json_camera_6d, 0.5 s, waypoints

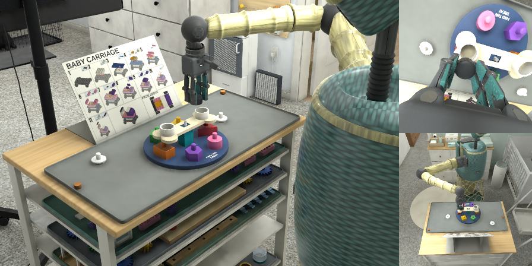R -11 -125 1737, 2 88 47, -71 34 -61, 39. Base. Camera 871, -2 -88 -47
{"arm": {"position": [-0.011, -0.125, 1.737], "rotation": [0.704, 0.325, -0.632, -0.710, 0.343, -0.614], "gripper": 0.039}, "base": [0.000, 0.000, 0.000]}

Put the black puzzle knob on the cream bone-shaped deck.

{"arm": {"position": [-0.039, -0.075, 1.679], "rotation": [0.880, 0.214, -0.424, -0.474, 0.425, -0.771], "gripper": 0.029}, "base": [0.000, 0.000, 0.000]}
